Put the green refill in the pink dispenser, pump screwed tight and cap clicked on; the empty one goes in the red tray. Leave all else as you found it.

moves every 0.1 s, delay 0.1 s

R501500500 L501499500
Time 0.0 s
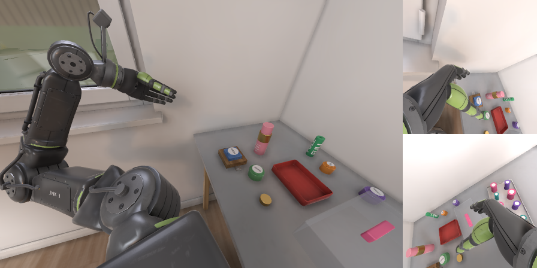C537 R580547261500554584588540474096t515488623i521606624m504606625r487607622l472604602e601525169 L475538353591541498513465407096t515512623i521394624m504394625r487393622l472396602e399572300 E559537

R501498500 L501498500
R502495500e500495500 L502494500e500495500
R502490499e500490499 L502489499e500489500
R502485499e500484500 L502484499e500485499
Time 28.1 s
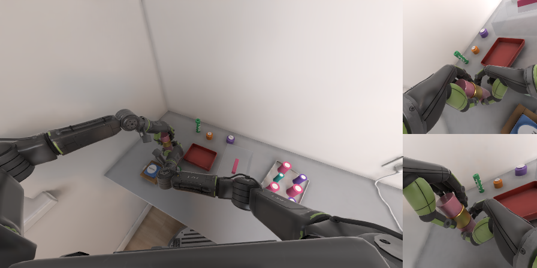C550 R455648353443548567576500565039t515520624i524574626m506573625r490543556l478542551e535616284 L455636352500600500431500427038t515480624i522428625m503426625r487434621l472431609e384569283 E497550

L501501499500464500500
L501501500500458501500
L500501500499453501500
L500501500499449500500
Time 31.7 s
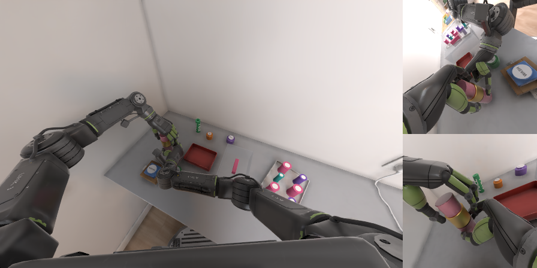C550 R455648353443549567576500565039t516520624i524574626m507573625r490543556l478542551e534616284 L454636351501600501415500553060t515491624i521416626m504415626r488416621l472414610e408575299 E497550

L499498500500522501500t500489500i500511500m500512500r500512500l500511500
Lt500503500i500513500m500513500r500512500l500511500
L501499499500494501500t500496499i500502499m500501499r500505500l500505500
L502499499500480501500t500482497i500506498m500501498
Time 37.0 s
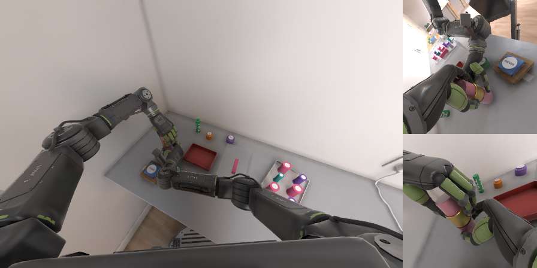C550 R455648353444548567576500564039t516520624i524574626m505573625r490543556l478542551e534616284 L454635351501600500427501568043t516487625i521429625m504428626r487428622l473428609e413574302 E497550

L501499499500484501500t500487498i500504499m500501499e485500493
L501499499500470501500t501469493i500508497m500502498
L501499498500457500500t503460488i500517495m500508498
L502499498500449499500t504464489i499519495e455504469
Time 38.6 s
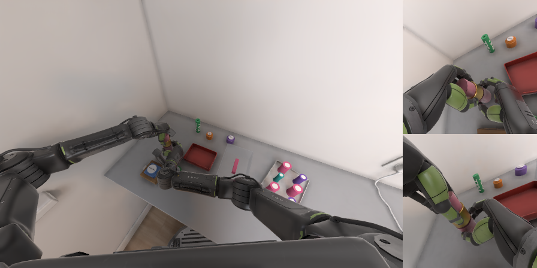C550 R455648353443548567576500565039t515520624i525574626m506573625r490543556l478542551e535616284 L455635353501600501502501400039t515481624i522427625m504426625r487433621l473431609e390580284 E497550

Rt504539486m500482494 L502500499499445500500
L502499499499444500500e544515525
L502498499500452500500
L503498499500464501500
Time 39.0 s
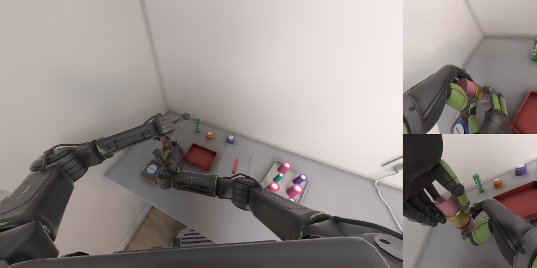C550 R455648353443549567576500565039t516520624i525574626m506573625r490543556l478542551e534616284 L454635353500600501576501435039t518481624i522427625m504427625r487433621l473431609e406587294 E497550

L502497498499475501500
L502495498499484500500
L502494499500489500500t503464488i498526493
L502494499500490500500e508493507
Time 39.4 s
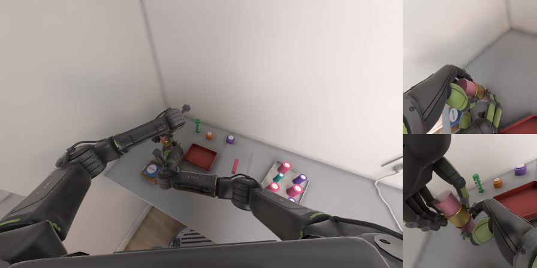C550 R455648353443549567576500565039t516520624i525574626m506573625r490543556l478542551e534616284 L454633353500600501589500455039t518481624i521426625m503427625r487433621l473431609e414589296 E497550

L502494500500492500500e504490507
L502496499t501464488i500526492
hold
hold
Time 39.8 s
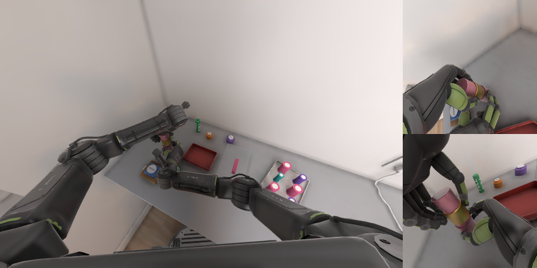C550 R455648353444549567576500564039t516520624i525574626m506573625r490543556l478542551e534616284 L454632353500600501592501460039t518481624i521426626m503427625r487433621l473431609e415586298 E497550

L501493499500501500500e498494502
L501487499500502500500e495487504
L501483499500507500500t500464488e491481504
L501481498500511500500e487478503
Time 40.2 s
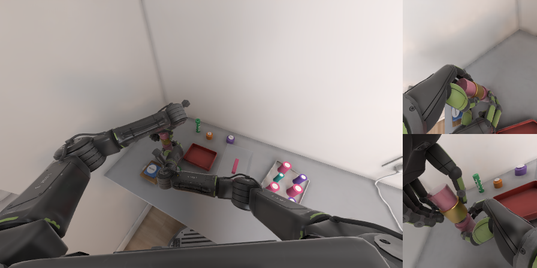C550 R455648353444549567576500565039t516520624i525574626m506573625r490543556l478542551e534616284 L454627353499600501589501454039t517481624i522427626m504427625r487433621l473431609e412582299 E497550

L501480498500513500500e485476502
L501481498500513500500e486477501
L501484499500510500500e490484500
L501490499500506500500e494492499
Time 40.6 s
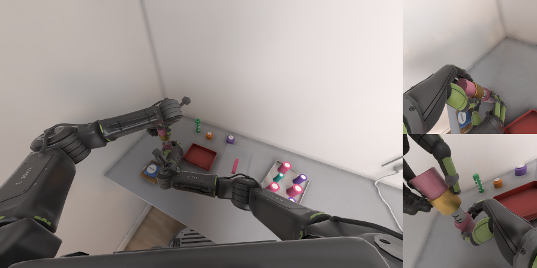C550 R455648353443549567576500565039t516520624i525574626m506573625r490543556l478542551e534616284 L454620353499600502580501440039t516481624i522427626m504426625r487433621l473431609e407572300 E497550

L501495499500503500500
hold
hold
L501505499
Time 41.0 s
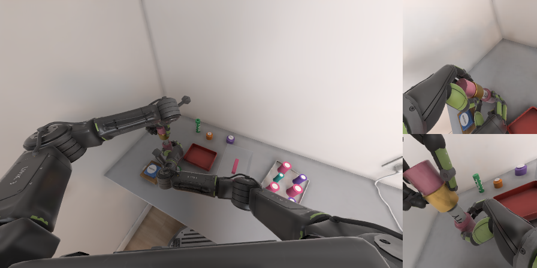C550 R455648353443549567576500565039t516520624i525574626m506573625r490543556l478542551e534616284 L454620353499600502579501438039t516481624i522427626m504426625r487433621l473431609e406572300 E497550

L501510500
L500512500
L500509501
L499504501
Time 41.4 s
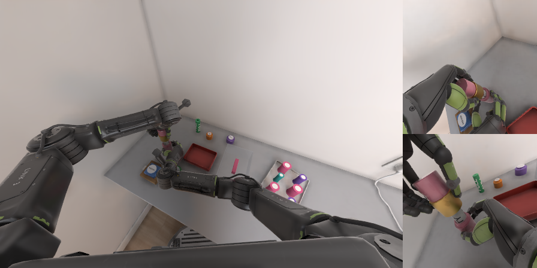C550 R455648353443549567576500565039t516520624i525574626m506573625r490543556l478542551e534616284 L454625353500600502579501438039t516481624i522427626m504427625r487433621l473431609e406574299 E497550

L500498500
L500492499
L501488499
L500487499
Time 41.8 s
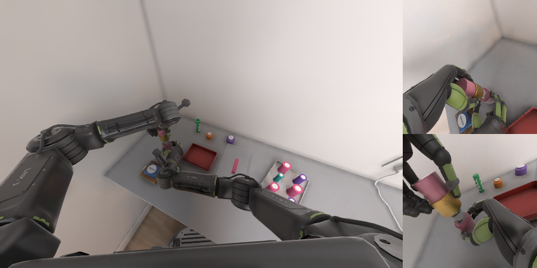C550 R455648353443549567576500565039t516520624i525574626m506573625r490543556l478542551e534616284 L454622353500600501579501438039t516481624i522427626m504427625r487433621l473431609e406573299 E497550

L501488499
L501492500
Ri496478494 Lm501515495
hold
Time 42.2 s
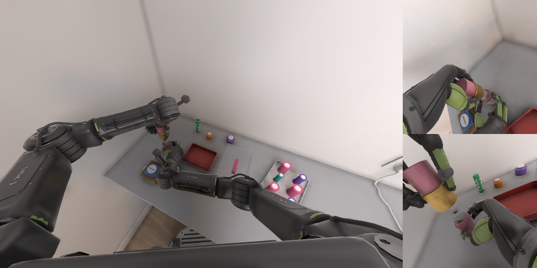C550 R455648353443549567576500565039t516520624i524574626m506573625r490543556l478542551e534616284 L454620353500600502579501438039t516481624i522427626m504427625r487433621l473431609e406572299 E497550

hold
R502500499t501521495i499488497m500491497 L501493499500503500500
R502498499t501500500i501500500m500499500 L500487498500506500500
Rt500498500i501502500m500502500 L495482495500510500500
R501497498t500497500i500504500m500504500 L489480492500515500500
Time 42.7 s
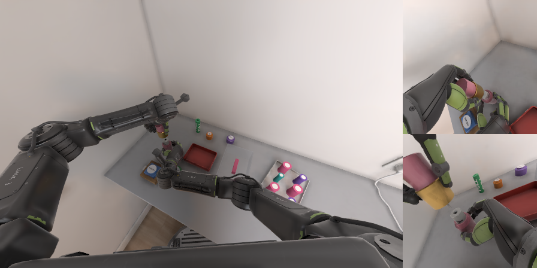C550 R456648353444549566576500565043t516517625i525575626m506574625r490543556l478542551e534616283 L453615352500600501573501432039t516481624i522427625m504427625r487433621l473431609e403570298 E497550

R500493499498500499500t500491500i500510500m500511500r500499502l500499501 L480485487500517500500e466486480
R499487500496500497500t500489500i499511500m500512500r500496504l500498504e499492510 L472493483500518500500
R498481500494499495500t499493500i499506500m500507500r500499505l500499503e499486517 L469497482499518500500
R499479501494498494500t499498500r500499503l501498504e500482521 L468498482499518501500
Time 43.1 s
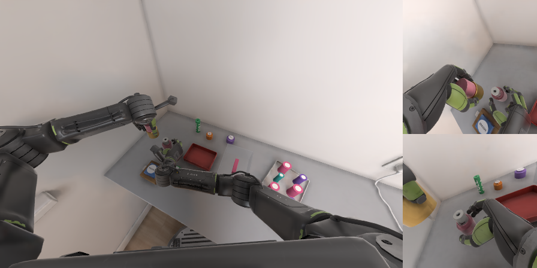C550 R455643353446555563576501565063t516508625i524586626m506586625r490541559l478540554e534613288 L441612347500600501552501415039t516481624i522427625m504427625r487433621l473431609e387565286 E497550

R501482502494494493500t499501500m500499500r500500506l501499504e506482522 L469498482500518501500
R501486502495489493500i500499500l501499504e512486518 L469498481500517500500
R502491501496486494500t500501500e517491513 L469498481500517500500
R502494501497484495500r500500502l500500502e520496508 L469497482500518500500
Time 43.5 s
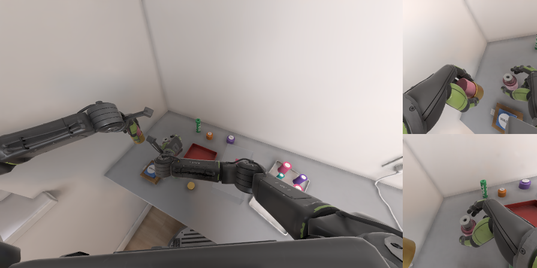C550 R455638353443566549564499577061t515508625i524585626m506585625r490541565l479539559e540607295 L425611338500600501525501403039t516481624i522427625m504427625r487433621l473431609e373562267 E497550

R502496501498483495500 L468497482500518500500
R502496501498483496500 L468497482500518500500
R502496502498483496500 L469497482500517500500
R502496502498483495500 L472498484500516500500
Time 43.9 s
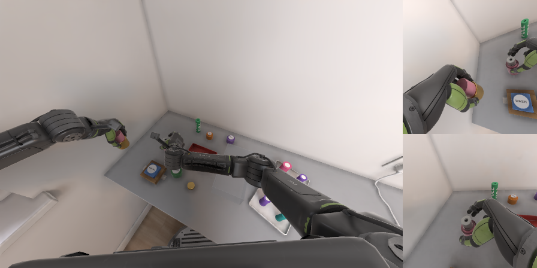C550 R455637354438571533545498589061t515509625i524585626m506585625r490541566l478539560e548604299 L413611332500600500502500400039t516481624i522427625m504427625r487433621l473431609e365557246 E497550

R502496502498483495500e516484513 L479498488500512501500
R501496501498482496500 L487498492500508501500
R501496501498483496500 L495498496500504500500
R502496501498485496500t500505500i500495500m500495500
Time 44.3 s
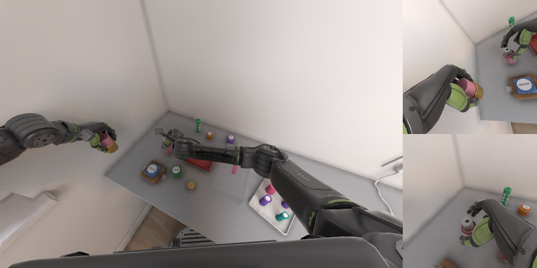C550 R455636354437577512518499598061t515509625i524585626m506585625r490541566l478539560e555598304 L406610328500600501488501401039t516481624i522427625m504427625r487433621l473431609e364555237 E497550

R502496501498489497500t500510500i500491500 L500499499
R501497500499493498500t500504500i500496500m500495500
R500498499500496499500t500504500i500495500m500495500
Rt500500499m500499500
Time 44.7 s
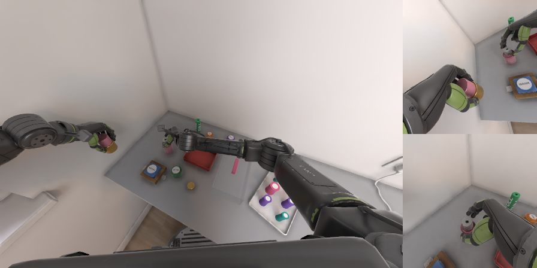C550 R455635354438578505508500600049t515515625i524578626m506579625r490541566l478539560e557594306 L406610328500600500488500401039t516481624i522427625m504427625r487433621l473431609e364555237 E497550

Rt501510499i499493499m500496499r500500499l501500499
Rt500503500i500499500m500498500r500499500l501500500
Rt500507499i499495499m500495499r500500499l500500499
R500499500t499506500i500490500m500491500r500500501l500500501
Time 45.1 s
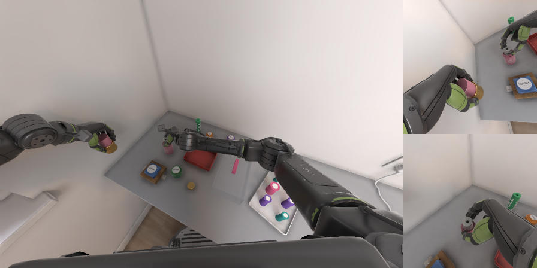C550 R455635354438579505508500600037t515522624i524572625m506574625r490540565l479539559e557594306 L406610328500600500489500401039t516481624i522427625m504427625r487433621l473431609e364555237 E497550

R500500501t500510500i500488500m500489500
R500499500t500509501i500490500m500489501
R500499499t500499500i500500499m500501500l500500499
Rt501505498i499498498m500501499r500500498l500501498
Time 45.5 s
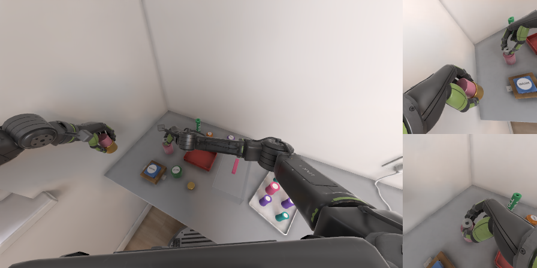C550 R455635355438578505508500600024t515526625i524565626m506566626r490540566l479539560e556594306 L406610328500600500489500401039t516481624i522427625m504427625r487433621l473431609e364555237 E497550

R501499499499500499500t501509497i499497498m500500498r500500497l501500497
R501499499t501505498i499497499m500499499l501501497
R501499499500500500500t500505499i499494499m500496499r500500497
Rt500507499i499493499r500500497l501500497
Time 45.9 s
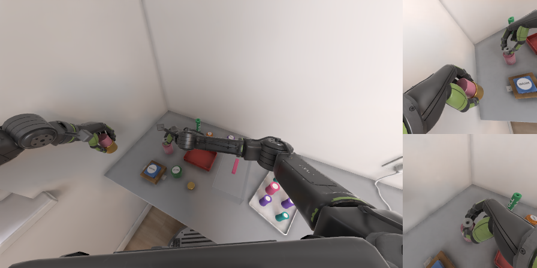C550 R455636354439579505508501600024t515527624i523565625m506567624r490540563l479540556e556594306 L406610328500600500489500401039t516481624i522427625m504427625r487433621l473431609e364555237 E497550

R501497499t501509498m500495499l500500498
R501493499t501510498r500500497l500500498
R501487499500500499500t501511498i499493499r500500497l500500498
R501482499500500497500l500501498e497486508
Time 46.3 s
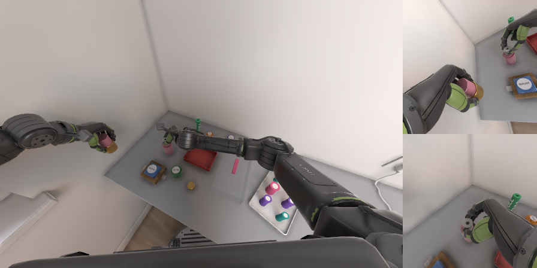C550 R455633354439579505508501600023t515528624i523565625m506566625r490540560l479540554e556593307 L406610328500600500489500401039t516481624i522427625m504427625r487433621l473431609e364555237 E497550

R500477499500500496500r500501497l500501498
R500470499500500497500
R501464499
R503460499i499493498r499501499l500501499e500479509
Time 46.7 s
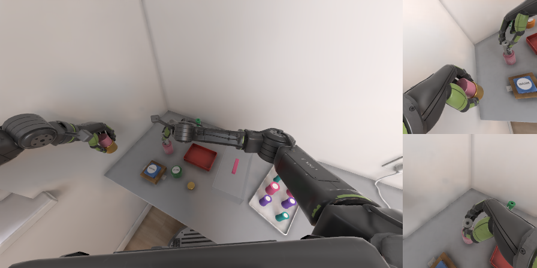C550 R455621354443582505508500600023t515528624i523565626m506566625r491541557l479541552e556586311 L406610328500600500489500401039t516481624i522427625m504427625r487433621l473431609e364555237 E497550

R507460498500501500500e503477509
R520468494500503500500e514484505
R534480489500504500500r500501499
R544492486500506500500t502512497m500496499
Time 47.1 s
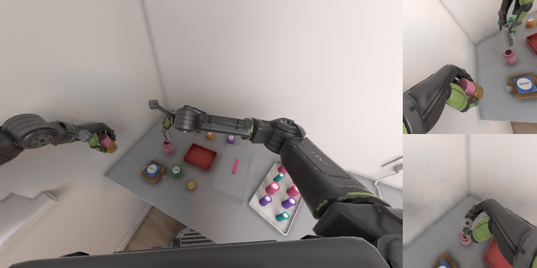C550 R465607351443582508513500599023t515528624i523565626m506566625r490542556l478542551e563579313 L406610328500600500489500401039t516481624i522427625m504427625r487433621l473431609e364555237 E497550

R549500484500507500500t502513496i499492497m500495498r500501499 Li498526492m502515495
R550505484500507500500t502515495i499491497m499494498e540505487
R549507484499507500500t502516495e541503485
R548511484499507500500e539505482
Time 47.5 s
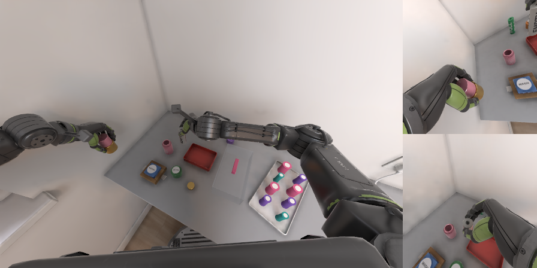C550 R486610345444582514524500597022t515528624i524565625m506566625r490543556l478542551e580581307 L406611328500600500488500401039t516481624i521427625m505427625r487433621l473431609e364555237 E497550

R545518485499506500500t502515496m500494498e538509478
R534528489500505500500e528513479
R523536492t502513497i499492498m500496499e517515481
R512531495t501510497i499493498m500497499e508513487
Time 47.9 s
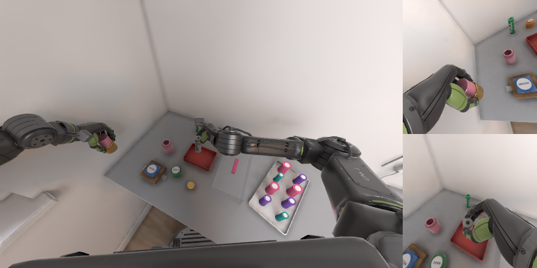C550 R498621341445582517530500595022t515528624i524565625m506566625r490543556l478542551e592586298 L405610328500600500489500401039t516481624i521427625m505427625r487433621l473431609e364555237 E497550

R504520498500501500500e502509493
R501510499
hold
hold
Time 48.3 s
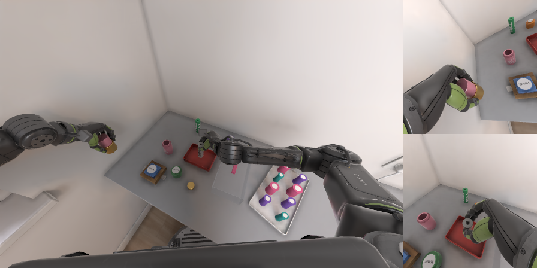C550 R499627341445582517531500595022t515528624i524564625m506566625r490543556l478542551e593589296 L405611328500600500489500401039t516481624i521427625m505427625r487433621l473431609e364555237 E497550

hold
R499501503
R498506507
R498512507
R499516504
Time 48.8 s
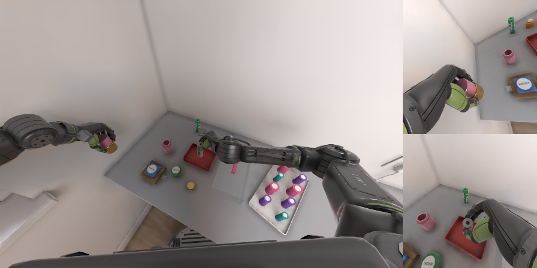C550 R498629343445582517531500595022t515528624i524564625m506566625r490543556l478542551e592590296 L405611328500600500489500401039t516481624i521427625m505427625r487433621l473431609e364555237 E497550

R500516501
R501512499
R501508499
R501506499t501508498i499495498m500498499
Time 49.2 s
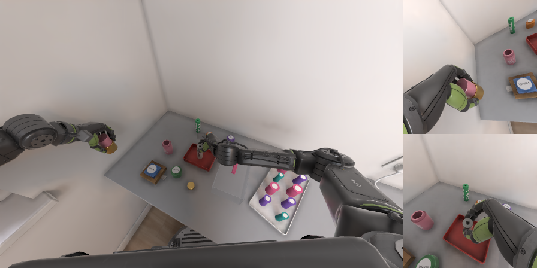C550 R498636344445582517530500595022t515528624i524564625m506566625r490543556l478542551e591593295 L406611328500600500488500401039t516481624i521427625m505427625r487433621l473431609e364555237 E497550

R501503499500499500500t500503500i500498500m500499500
Rt500499500i500501500m500501500
Rt500497500i500503500m500503500
Rt500495500i500505500m500505500
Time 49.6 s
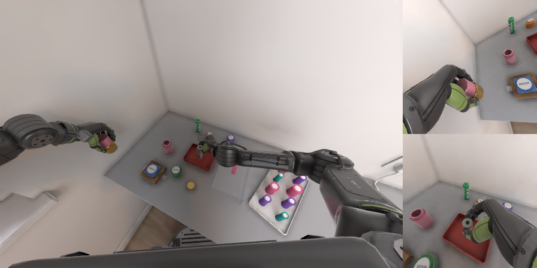C550 R498637344445582517530500596025t515526624i524566626m506567625r490543556l478542551e591593295 L405611328500600500489500401039t516481624i521427625m505427625r487433621l473431609e364555237 E497550

Rt500485500i500516499m500514500r500500503l501498502
Rt500488501i500513500m500512501r500499504l500498505
Rt500492500r500498507l500499504
Rr500499504l500499503
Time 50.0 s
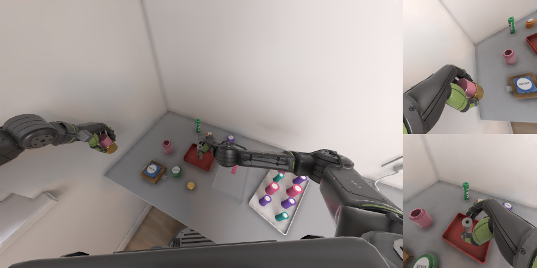C550 R498637344445582517530501595052t515514624i524580625m506580625r490541560l478540555e591594295 L405611328500600500489500401039t516481624i521427625m505427625r487433621l473431609e364555237 E497550

Rr500500504
Rr500500502l500500502
Rr500500502l501500502
R501498499r500500502
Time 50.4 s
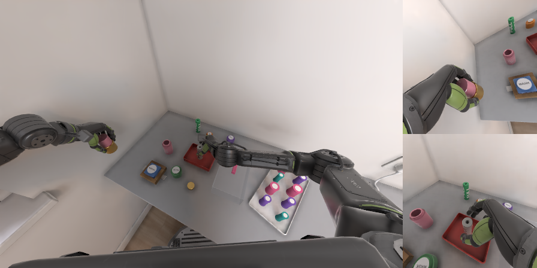C550 R498637344445582517530501595052t515514624i524581625m506580626r490541564l478539557e591594295 L406611328500600500489500401039t516481624i521427625m505427625r487433621l473431609e364555237 E497550

R501493499r500500502l501500502e500494504
R501485500
R501473504r500499501
R502464509501501500500l500500501
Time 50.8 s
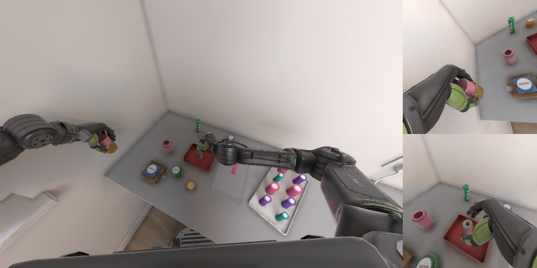C550 R498631345445582517530501595052t515514624i524581625m506580626r490541566l479539559e592590297 L405611328500600500489500401039t516481624i521427625m505427625r487433621l473431609e364555237 E497550

R502471524501502501500e497485511
R503486539501503501500e493487512
R503494548501504502500e490491511
R504497549501504502500
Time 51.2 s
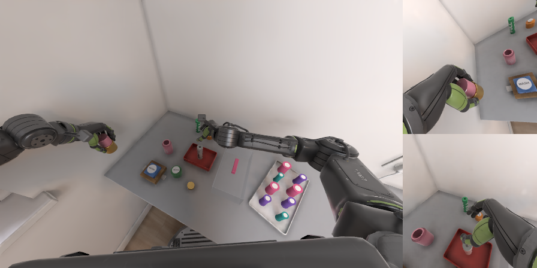C550 R499623363444581520535500594052t515514624i524581625m506580626r490540566l479539560e589585301 L405611328500600500489500401039t516481624i521427625m505427625r487433621l473431609e364555237 E497550

R504498549500504502500
R504499548501504501500
R504503545501504501500e480497511
R504508540501504501500e481498509
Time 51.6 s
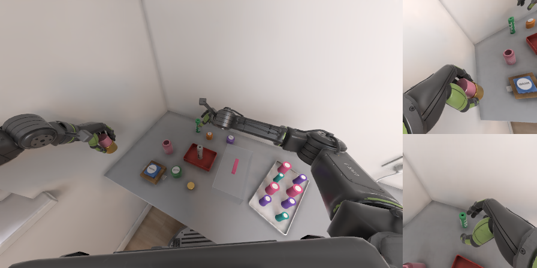C550 R500623381444580523539501592052t515514624i524581625m506580626r490540566l479539560e582583305 L406611328500600500489500401039t516481624i521427625m505427625r487433621l473431609e364555237 E497550

R503512525501502501500
R501514509501501501500
R501510501
Lt503464489i499525492m501516494
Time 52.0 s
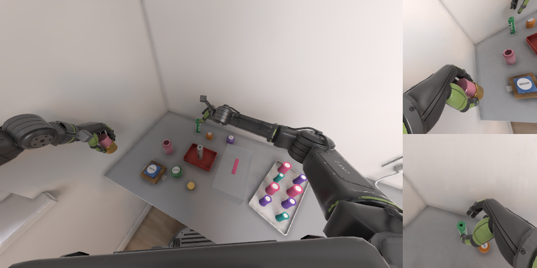C550 R500629388444579525541500591052t515514624i524581625m506580626r490540566l479539560e578585306 L406610328500600500489500401039t516481624i521427625m505427625r487433621l473431609e364555237 E497550

hold
hold
hold
hold
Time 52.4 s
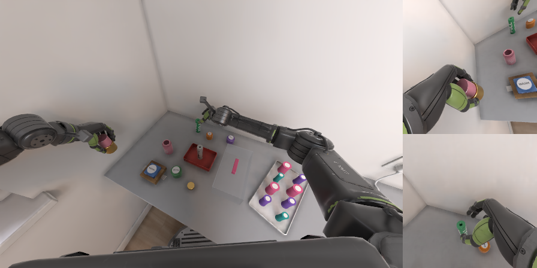C550 R500628388444579525541500591052t515514624i524581625m506580626r490540566l479539560e578585306 L406611328500600500489500401039t516482625i521428625m505427625r487433621l473431609e364555237 E497550

R498504501
R495510504t500505500i500495500m500495500 Lt503462488m500514495
R491515505
R490516505i500495500m500495500
R490514504t500504500i500495500m500495500
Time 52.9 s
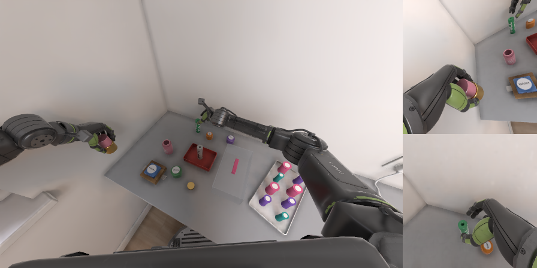C550 R496635390444579525541500591043t515518624i524576625m506576626r490540566l479539560e572588307 L406611328500600500489500401039t516482625i521428625m504427624r487433621l473431609e364555237 E497550

R493510503i500495500m500495500
R496506501t500503500i500495500m500494500
R500501500t500503500i500495500m500494500
Rt500504500i500495500m500494500
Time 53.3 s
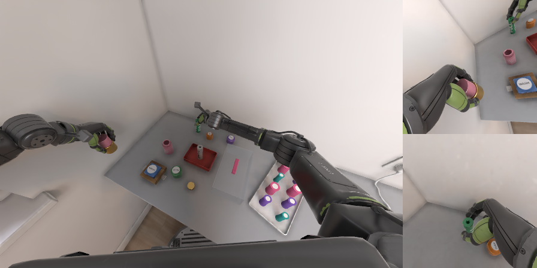C550 R494638392444579525541500591034t515521624i524570625m506569626r490540566l479539560e569589307 L406611328500600500489500401039t516482625i521428625m504427624r487433621l473431609e364555237 E497550

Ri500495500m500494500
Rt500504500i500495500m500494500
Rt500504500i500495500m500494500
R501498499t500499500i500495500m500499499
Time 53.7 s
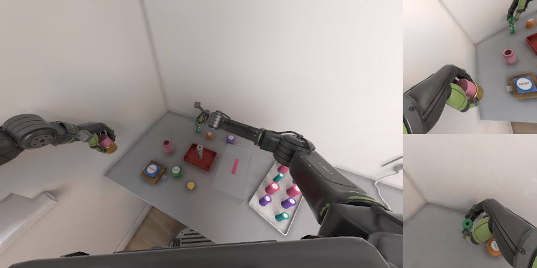C550 R494638392444579525541500591025t515524624i524564626m506564626r490540566l479539560e569589307 L406610328500600500489500401039t516482625i521428625m504427624r487433621l473431609e364555237 E497550

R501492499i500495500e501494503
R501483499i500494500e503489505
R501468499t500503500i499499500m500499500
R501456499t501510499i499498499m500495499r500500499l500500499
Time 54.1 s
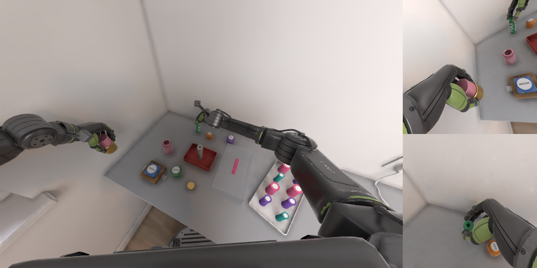C550 R494631392444579525541500591023t515523624i524558626m506563625r490540566l479539560e571585308 L406610328500600500489500401039t516482625i521428625m504427624r487433621l473431609e364555237 E497550

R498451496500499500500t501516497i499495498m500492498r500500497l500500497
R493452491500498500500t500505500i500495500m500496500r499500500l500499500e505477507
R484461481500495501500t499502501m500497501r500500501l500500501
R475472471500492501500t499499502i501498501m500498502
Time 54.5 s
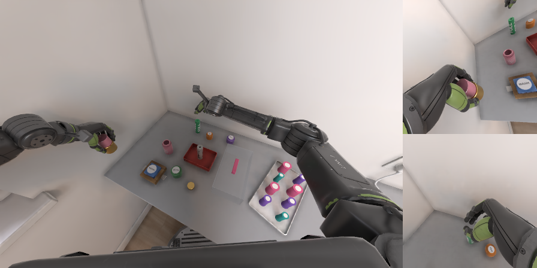C550 R492613389443579524539500592008t515533623i523555625m506558624r490540565l478539558e573577311 L406610328500600500489500401039t516482625i521428625m504427624r487433621l473431609e364555237 E497550

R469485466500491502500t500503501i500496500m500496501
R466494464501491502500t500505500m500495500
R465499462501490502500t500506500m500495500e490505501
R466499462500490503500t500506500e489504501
